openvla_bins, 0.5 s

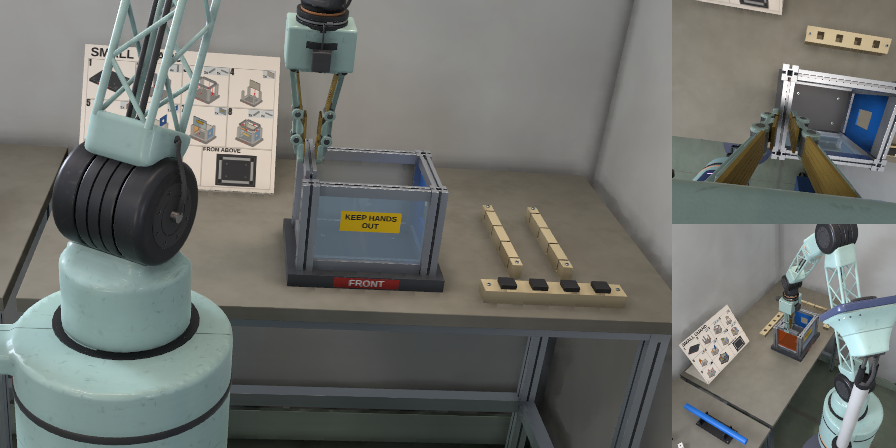R -48 -138 1782, -10 87 48, 99 5 11, 19. Base. Camera 888, 9 -89 -44

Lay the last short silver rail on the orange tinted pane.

128 133 131 124 127 126 0 128 128 128
